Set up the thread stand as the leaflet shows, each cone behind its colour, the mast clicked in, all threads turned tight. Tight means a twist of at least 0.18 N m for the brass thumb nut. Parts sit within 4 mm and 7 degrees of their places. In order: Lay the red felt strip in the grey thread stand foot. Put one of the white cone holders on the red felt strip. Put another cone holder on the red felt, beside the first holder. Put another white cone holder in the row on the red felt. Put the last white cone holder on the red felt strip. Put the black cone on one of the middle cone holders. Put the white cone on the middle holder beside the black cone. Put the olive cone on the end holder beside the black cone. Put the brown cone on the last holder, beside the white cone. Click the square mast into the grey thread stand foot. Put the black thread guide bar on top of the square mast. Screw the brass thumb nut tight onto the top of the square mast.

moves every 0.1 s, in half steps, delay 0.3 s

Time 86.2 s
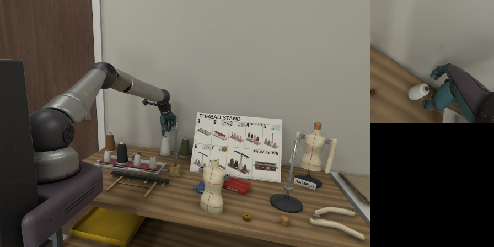C514 R478590571500600499523501597063t515507624i523586625m506586625r490540566l479539560e426511474

hold
R501514498t500506500i500495500m500495500
R501532498
R501554498i500495500
R499566497502502501500t500505500i500495500m501495500
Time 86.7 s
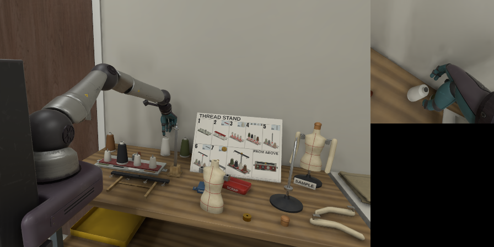C514 R478590571500600500523500597063t515507624i523586625m506586625r490540566l479539560e427512474

R499560497i500495500m501495500
R500544496t500504500i500495500m500495500
R500524496t500504500i500495500m500495500
Rt500504500i500495500m500495500
Rt500504500i500495500m500495500
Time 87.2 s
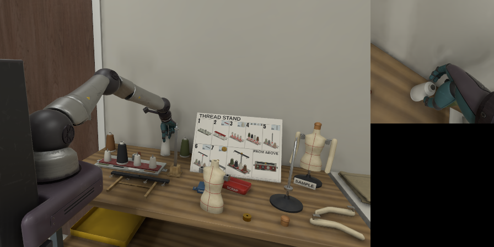C514 R478601571500600500524500597047t515515624i523578625m507578625r490540566l479539560e428516475

Rt500504500i500495500m500495500
Rt500498500i500496500m500495500
Ri501500500m500495500
Rt501510498i500496499m500497499r500500499l500500499
R501496498t502524495i499491498m499494497r500500497l500500497
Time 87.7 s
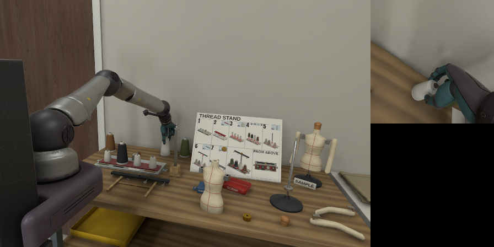C514 R478603571500600500524500597036t515520624i523571625m506571625r490540566l479539560e429518476

R499480497t502525495m499494497
R497462493t501520496r500500497
R485444475t501520495i499488497m500490497r500500497l501501497
R472436453e461426476
R457434428t502523494i498486497m500488496r500500497e447402464
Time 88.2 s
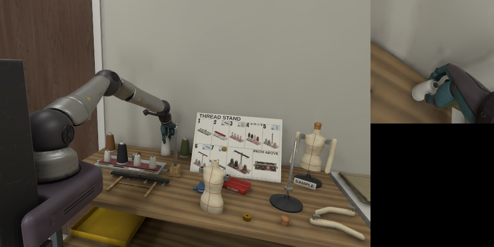C514 R478602571500600500524500597033t515522624i524571625m506570625r490540563l479539557e428517476

R446434411t502526492i498485496m500487495r500500497l500500498e441392450
R441436401t503527492l500500498
R439440400r500501497l500500498
R443446405i498485496l500501498
R446452411
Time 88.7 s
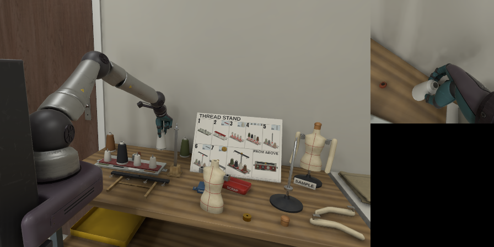C514 R471590560500600501524499597032t515522624i524570625m506569625r490540559l479540554e421502470

R445456409
R441460401r499501499l500501499e463426422
R436474394e468430418
R436490394e476438420
R445510409
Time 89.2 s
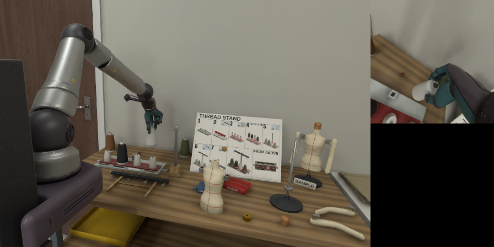C514 R460579542500600501524499597032t515522624i524570625m506569625r490541557l478541551e413482455

R461522430
R477520456
R490512478
hold
hold
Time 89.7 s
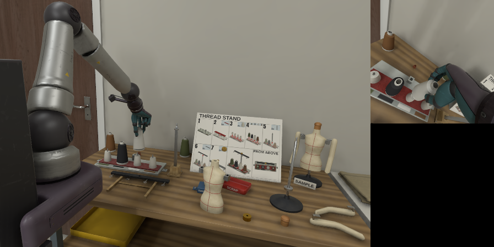C514 R449579524500600501524499597032t515522624i524570625m506569625r490542556l478542551e409469441

hold
R503506495500498504500
R503516495500500507500
R503536495
R502554497
R502568497e556522531
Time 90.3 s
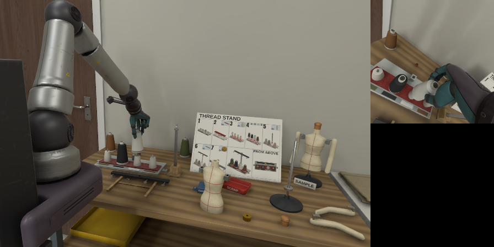C514 R448581522500600500524500597032t515522624i524570625m506569625r490542556l478542551e411469439

R502574497e552528538
R502568497e527530540
R502554497e503530537
R502532497e493522526
R501514498e493512515
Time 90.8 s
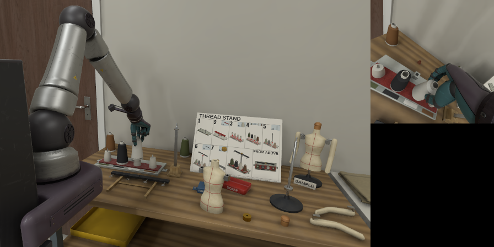C514 R448591522497600500524500597032t515522624i524570625m506569625r490542556l478542551e419472444

Re497504505
hold
hold
Rt501514497i499492498m500494498
Rt500501500i500500501m500500501
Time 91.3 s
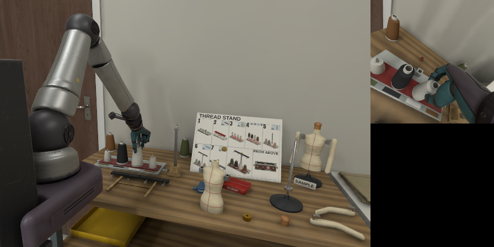C514 R448598522497600500524500597032t515522624i524570625m506569625r490542556l478542551e420475449

Rt500498500i500502500m500502500
R499494497t500496500i500504500m500504500
R500474496t500491499i500510499m500511499r500499502l500499501
R504450498t501485500i500516500m500516500r501497503l501497503
R516434505503506499500t501489500i500512500m500513500r500499506l500499504
R533432515505514499500t500495500m500506500l500499503
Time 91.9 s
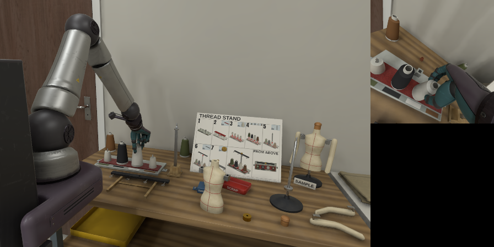C514 R448598522497600500524500597037t514519624i524572626m506571625r490542556l478542551e420475449

R559440533509526496500r500500504l500501504
R584450551510534495500r500500502l501499504
R602464566511542493500r500500502l501499504
R609478575512546491500r500500502
R602492578513550489500r500500502
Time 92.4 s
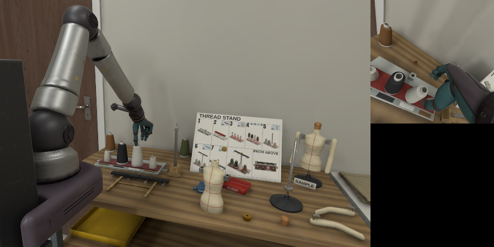C514 R452587524498600503530498595064t515507624i524587626m507586625r490540562l478540555e420471443

R595500578513550489500r500500502
R591506581514550488500
R594508585514550488500
R595510590513548487500
R598512594511548486500
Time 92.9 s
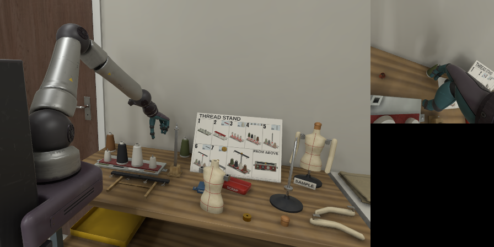C514 R473584539505599510558489581064t515507624i524587626m506586625r490540565l479539559e407484457

R598514594509546485500
R595520590508544486500
R581526575507538488500
R562530556506530490500
R539524533504520493500
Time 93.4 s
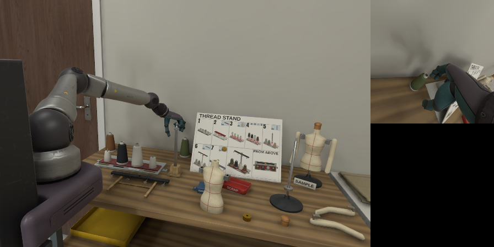C514 R493585558518597513579477556064t515507624i524587626m506586625r490540566l479539559e399521475

hold
hold
hold
hold
R501498498
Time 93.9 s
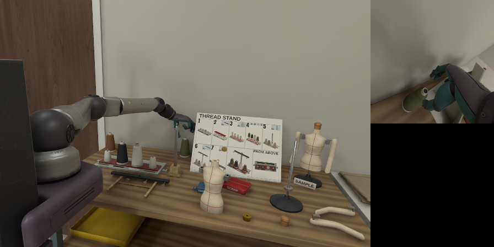C514 R505590569527596511587471539064t515507624i524587626m506586625r490540566l479539559e413542480

hold
R501506498t500506500i500495500m500495500
R500522496
R500542496t500506500m500495500e506532501
R499560497t500505500i500495500m500495500e505546496
R501562498t500504500i500495500m500495500
R501552498t500504500i500495500m500495500
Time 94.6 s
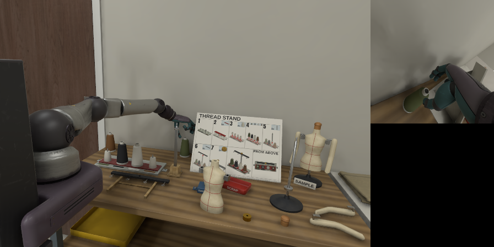C514 R506592569527596512587470539055t515512624i524583626m506582625r490540566l479539559e414543480

R501532498t500504500i500495500m500495500
R499516497t500504500i500495500m500496500
Rt500498500i500494500m500496500
Ri500494500m500496500
Ri500494500m500501500
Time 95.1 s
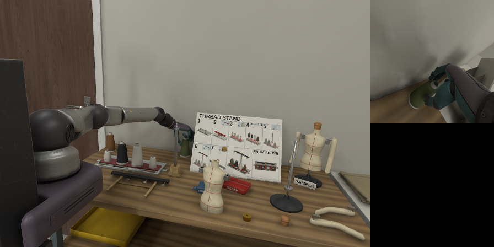C514 R506602569527596512587470539042t515518624i524576626m506575625r490540566l479539559e415551479

Ri500494500
Rt500501500i500499499m500501500
Rt501510499i499496499m500495499r500500499l500500499
R499488497t501515498i499494498m500492498r500500497l501500497
R498472496500498500500
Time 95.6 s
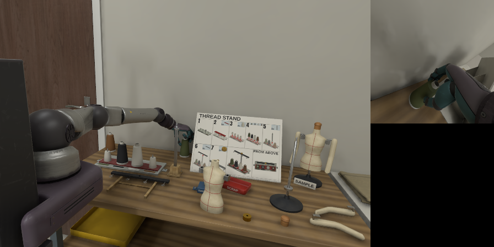C514 R506603569527595512587470539041t515515624i524568626m506574625r490540566l479539559e415551479

R482454491502492501500t501514498i499491498m500494499r500500497
R454446484502484501500t501516497i498490497m499493498r500500497l501500497
R421444476502474501500t502519496i498489497m499492498
R395448469500466500500t502523495i498489497m499491497r500500497
R380452463500462500500t502525494i499488497m500490497r500501497l500500498
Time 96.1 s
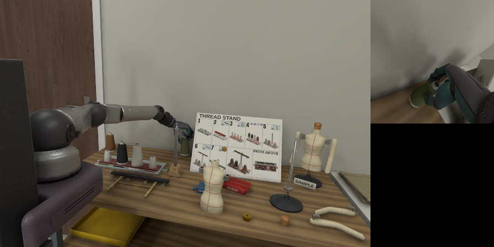C514 R504599569527596513587471540035t515518624i524567625m507569624r490540563l479539557e413549480

R373458459498458499500t502528493i498486496m500489496e407366456
R370462457498456499500r500501497l500501498e435344445
R368466456498456499500t503529492i498485496m500487496e476322434
R374468457498456499500r500501498l500501499e528306426
R383472458497456501500
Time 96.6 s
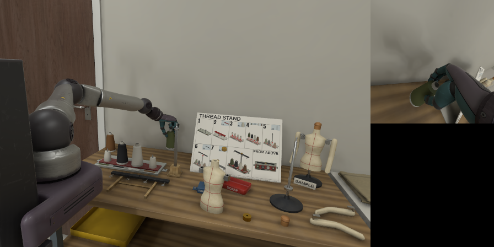C514 R482589563523595519574470560033t514519624i524567625m506568624r490540559l479539553e393528475

R392472463497456501500
R388468465499454502500r499501499l500501499
R377464463502450501500
R371466455502450501500
R370470445502450501500
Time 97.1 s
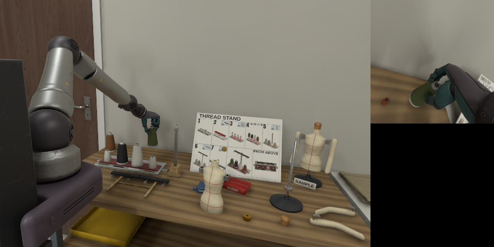C514 R459584555517596524553471580033t514519624i524566625m507568625r490541557l479540552e398491461

R372480434502452501500
R376488427501454503500e567458443
R379496422499456502500e553468450
R381500422499458502500
R398508429499466502500
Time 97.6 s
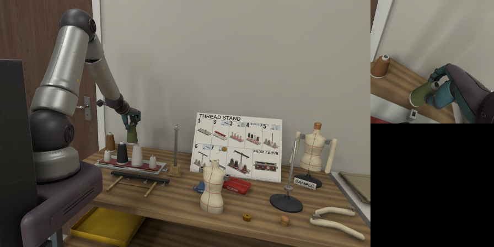C514 R433578545508595529524470592033t514519624i524566625m507568625r490542556l478541551e418473446

R417514443499472502500
R447512461
hold
hold
R499500495
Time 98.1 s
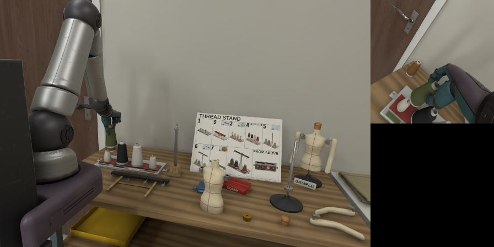C514 R411579531500595530500470595033t514519624i524566625m507568625r490542556l478541551e425468438

hold
hold
R501502503496500500500
R499506506491500499500
R498508511488498500500
R497512510487498499500
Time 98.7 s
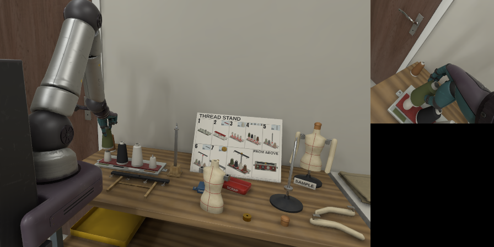C514 R409580530499596529498471596033t514519624i524566625m507568625r490542556l478541551e426467438

R499528506
R499548502
R501566498
R502572497
R502566497
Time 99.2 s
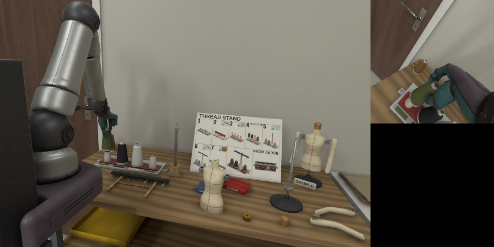C514 R408584531500598522497478597033t514519624i524566625m507568625r490542556l478541551e423469440

R499554497
R501534498
hold
hold
hold
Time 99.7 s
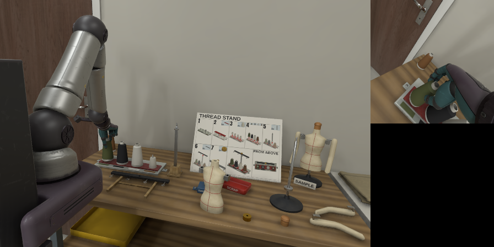C514 R408597531500598522497478598033t514519624i524566625m507568625r490542556l478541551e426476449

hold
Rt502515497i499493498m499493498
R502500497t500499500i500499500m500499500
Rt500498500i500502500m500502500
R502496497t500496500i500504500m501504500
R500474496t500492500i500514500m500511500r500499502l500499501
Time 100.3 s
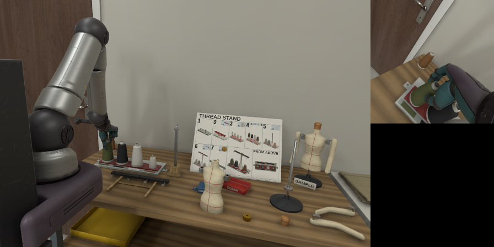C514 R408598532500598522497478598034t515518624i524567625m506568625r490542556l478541551e426477451

R500450500t500486500i499521500m500518500r501497503l501497503
R496432507497500501500t500492500i500515500m500514500r500499506l501498505
R494430522496502500500t501497500m500507500
R485440552491502499500t501502500r500500503
R478452580488500500500r500500502l500500502
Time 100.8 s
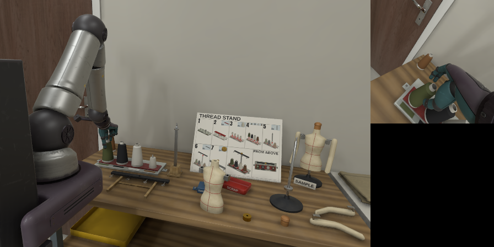C514 R408594532500598522497478598061t514507625i524584626m507583625r490540558l478539553e426476449

R472472605486500501500t500501500r500500502
R472488616483498501500r500500502l500500502
R473500622483500501500r500500502
R476506621484500500500r500500502l501500502
R476512621487500499500r500500502
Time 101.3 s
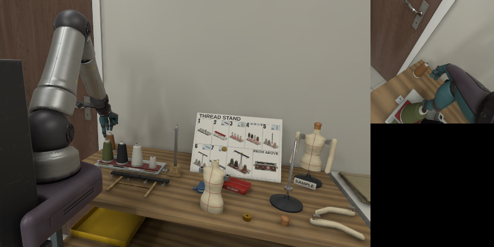C514 R405584545500599514498486599064t515507624i524587626m507586625r490540563l478539557e413474447

R478516618487500499500
R481522601
R487524576493500500500
R492516544
R497508521
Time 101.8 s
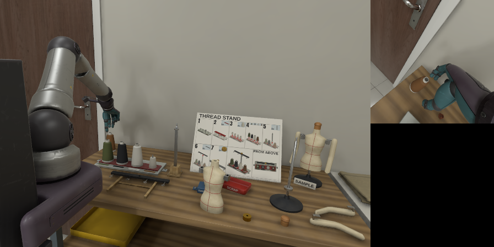C514 R400587569500600502498498600064t515507624i524587626m507586625r490540566l479539559e398491461

hold
hold
hold
hold
R502514497t500505500i500496500m500495500
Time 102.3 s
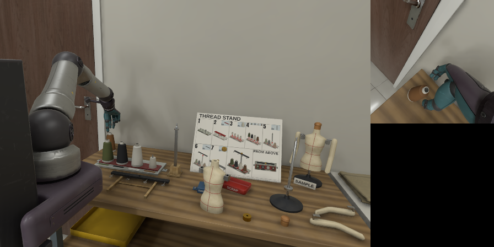C514 R398590577500600500498500600064t515507624i524587626m507586625r490540566l479539559e397503468

R503532495
R503554495t500505500i500496500m500495500
R504566498t500504500i500495500m500495500
R502558497t500504500i500495500m500495500
R501542498t500504500i500495500m500495500
R499520497t500504500i500495500m500495500
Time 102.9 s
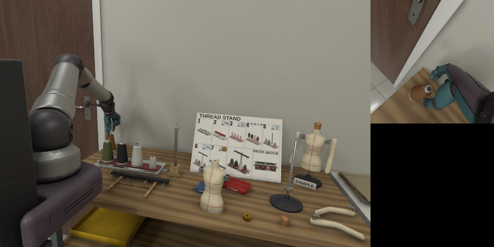C514 R398596577500600500498500600055t515512624i524583626m507581625r490540566l479539559e397505469

Rt500504500i500494500m500495500
R502502497t500504500i500494500m500495500
Rt500504500i500494500m500495500
Rt500504500i500494500m500495500
Rt500499500i500494500m499500500
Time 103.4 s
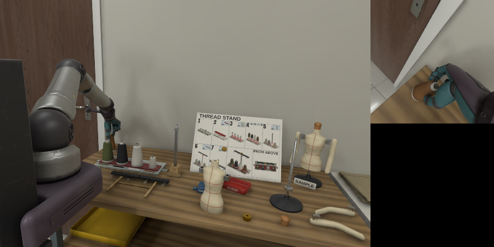C514 R398603577500600500498500600041t515518624i524574626m507573625r490540566l479539559e398509471

R501498498t500505499i499497499m500498499
R501496498t501517497i499493498m500493498r500500498l500501498
R504480498t502523495i498491498m500490497r500500497l500500497
R509462493t501518496i499492498m500492498
R531450479500502500500t501520495i498490497m499491496r500500497l501500497
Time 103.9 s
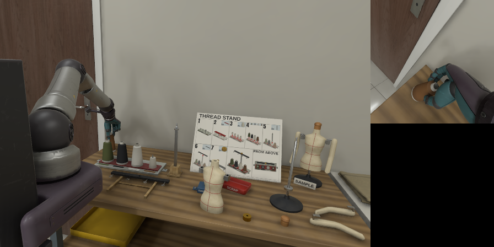C514 R398603577500600500498500600035t515519624i524569626m506570625r490540566l479539559e398509471

R558446462500506500500r500500497
R586446447500510500500t502522494i498489497m499489496l501501498e526430469
R604448436500514500500t502525493i499488497m500488496r500500497l500500498e536424463
R613452428500516500500t502528492i499486496m500487496l500500498e543426460
R617456426500516500500t502527492r500501497l500500498e548430459
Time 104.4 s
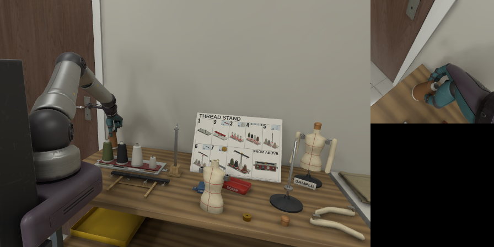C514 R404596574500600500499500600033t515521624i524569625m506570625r490540561l479539555e400503469

R618458424500516500500i498486496l500501498
R618460424500518500500t503527492m500487495
R618460424500520500500r499501498l500501499
R618462424500522500500
R613466417498520499500
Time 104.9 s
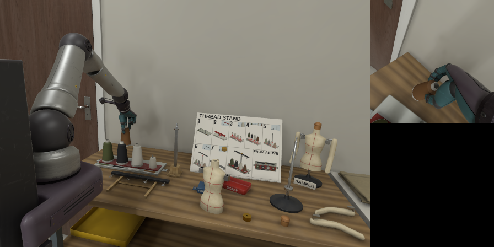C514 R426587560500600500510500599032t515522624i525569625m506570625r490541558l479540552e408488461

R607470408498520499500r500502499l500501499
R600476397498518499500
R591482387500518500500
R584490380500516500500
R577496380500514500500
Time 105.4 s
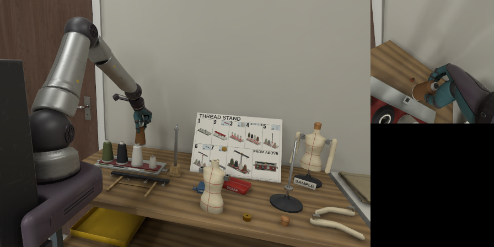C514 R449580544500600500524500597032t515522624i524569625m506570625r490542556l478541551e418477451

R563504396500512500500
R548510417
R529510448500506500500
hold
hold
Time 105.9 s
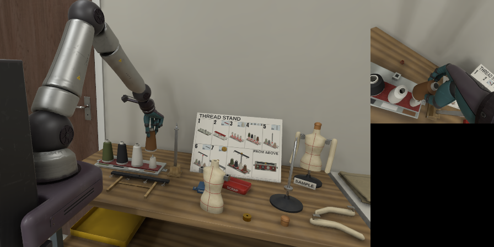C514 R465579522500600501534499594032t515522624i524569625m506570625r490543556l478542550e428468438

R500500496497500501500
hold
hold
hold
hold
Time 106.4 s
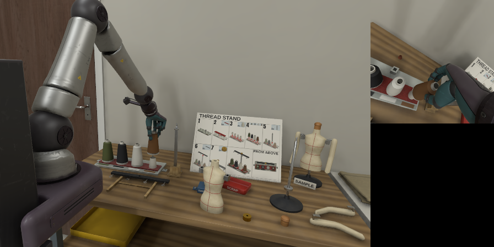C514 R468580517500600500536500593032t515522624i524569625m506570625r490543556l478542550e431467434

R499506497501500498500
R498516496
R498534496
R498552499
R501568498
R501574498
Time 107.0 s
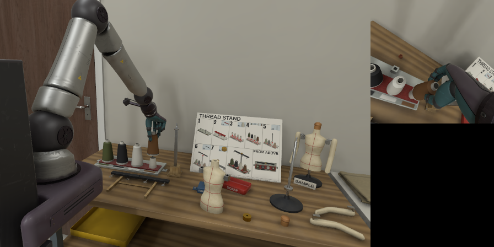C514 R467582517500600500536500593032t515522624i524569625m506570625r490543556l478542550e431467435

R501568498
R499554497
R499532497
hold
hold
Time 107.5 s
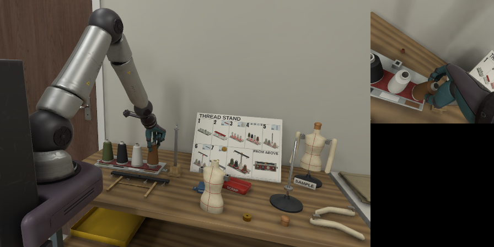C514 R467595517501600500536500593032t515522624i524569625m506570625r490543556l478542550e441472440

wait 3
R498500499
hold
hold
Rt502514497i499493498m500493498
Rt500499500i500499500m500499500
Rt500498500i500502500m500502500
R498494499t500496500i500504500m500504500
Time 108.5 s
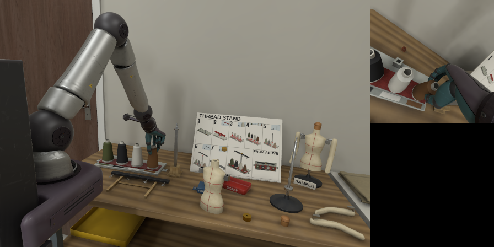C514 R467598517501600500536500593032t515522624i524569625m506570625r490543556l478542550e445475441

R499472497t500492500i500512500m500511500r500499502l500499501
R501446498i499511500m500510500r500496504l501498505
R501426498t500496500i499507500m500506500r500499505l500499504
R499422497r500499503l501498504
R498440499t500501500r500501505l500499504
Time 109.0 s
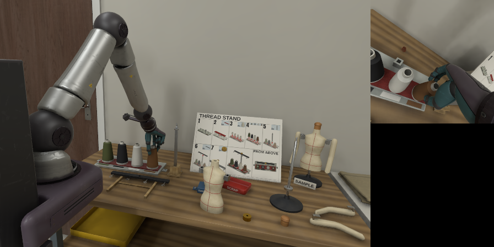C514 R467597517500600500536500593042t515516624i525574625m506574625r490543556l478542551e444474441

Rl501499504
hold
Rr500500502
Rl500500501
hold
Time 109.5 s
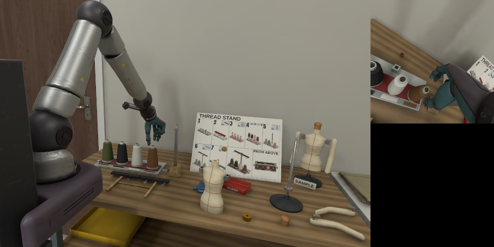C514 R467585517501600500536500593053t515513624i524581625m506581625r490541563l478539558e434468437

Ri500501500m500499500
Rt500494501i498507501m499490497
Rt500485501i495516501m499471479r500499501
Rt500479499i494521499m500465460
Rt500481498i493517497m500477460
Rm501490473
Rm501498486
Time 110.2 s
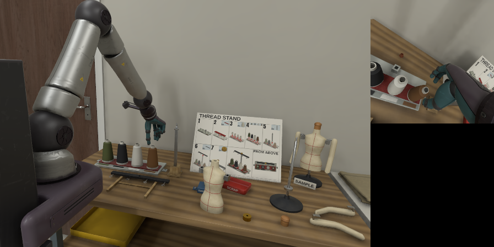C514 R467585517501600500536500593056t515507625i522589627m505568620r490541565l479539559e433468437

hold
hold
R516480493503498499500t500504501i500498501
R531458488t500516501i500488501
R546430481503494499500e501478459
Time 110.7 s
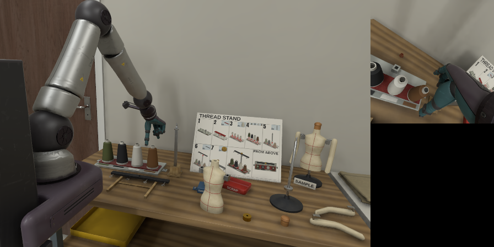C514 R467585517501600500536500593070t515488623i515603624m506543576r490540566l479539559e433468437

R556412477503492499500t500513500i500489500
R563398477503490499500t500512500i500490500
R568394476503490499500t500513500i500489500
R569396474503490499500t500507500i500489500
R570402472503490499500t500504500i500496500
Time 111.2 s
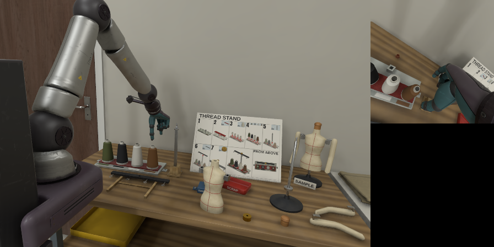C514 R473576516501600501533498594048t515504624i515591626m506543575r490540566l479539559e434465431

R569420474503490499500t500499500
R566442476503492499500t500508499i500492499m500500498r500500499l500500499
R554478481502494501500t500502500i500498500m500500499r499500500l501500500
R542502485502496501500t501509499i501490498m500500499r500500499l500500499
R525512489t500498500i500503500m500500501r500500501l500500501
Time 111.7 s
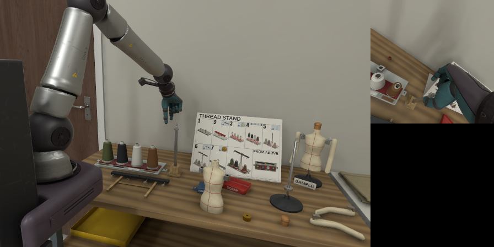C514 R487556511501600503527496596032t515514624i515579626m506543575r490540566l479539559e435461421

hold
R502502497
hold
hold
hold
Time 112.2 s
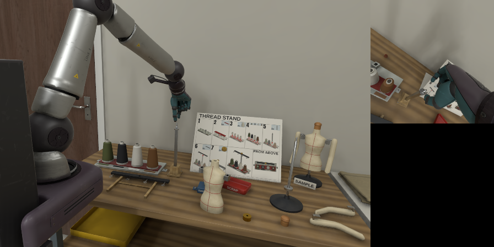C514 R495554509501600504524496597026t515518624i515575625m506543574r490540566l478539560e439462420

R501518498t500505500i500495500
R501538498500498500500
R501566498i500495500
R501580498t500504500i500495500
R499572497i500495500
R499552497t500503500i500495500
